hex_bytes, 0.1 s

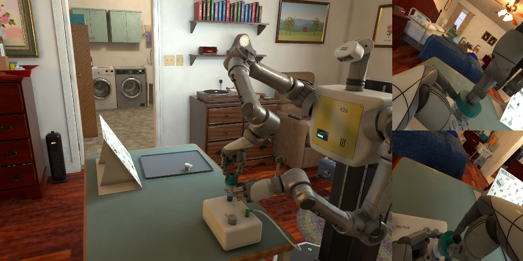R 140 466 920, 1 100 -1, -99 1 12, 6, tips 16 34 134, 17 66 135, 7 47 70, -11 45 62. L 141 516 915, -70 34 62, 66 -1 75, 21, tips 14 -24 134, 17 -73 135, 7 -48 67, -11 -47 60. Base. Camera 658, 1 31 95, 100 -2 0

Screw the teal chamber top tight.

8077FE7F880980DA39FFF800800800800800800800800800800800800800800800800800800F24800800800800800800800800800800800800800800800
